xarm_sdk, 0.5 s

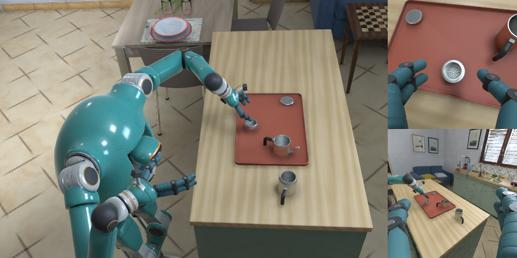R 363 -231 454, 47 88 -7, 88 -46 14, 126, tips 0 -75 146, 12 74 147, -12 74 147. L 427 403 124, 51 29 -81, 36 -93 -10, 77, tips 0 47 145, 12 -47 146, -12 -46 146. Base. Camera 750 -956 1415, -28 65 -70, 95 31 -9
right.set_servo_cartesian([362.8, -230.8, 453.7, 117.1, -81.1, 124.9])
right.set_gripper_position(850)
right.move_thumb(0.0, -74.9, 145.6)
right.move_index(11.5, 73.6, 146.7)
right.move_middle(-11.5, 73.6, 146.7)
left.set_servo_cartesian([427.2, 402.5, 124.4, -172.8, -35.5, 17.2])
left.set_gripper_position(519)
left.move_thumb(0.0, 47.4, 145.4)
left.move_index(11.5, -46.8, 146.5)
left.move_middle(-11.5, -46.5, 146.1)
base.move(0.0, 0.0, 0.0)

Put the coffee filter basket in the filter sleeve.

right.set_servo_cartesian([362.6, -230.8, 454.0, 117.1, -81.1, 124.9])
left.set_servo_cartesian([440.9, 411.6, 70.4, -172.9, -35.6, 17.3])
left.set_gripper_position(518)
left.move_thumb(0.0, 46.7, 145.4)
left.move_index(11.5, -47.2, 146.5)
left.move_middle(-11.5, -46.6, 146.1)
base.move(-0.1, 0.1, 0.0)
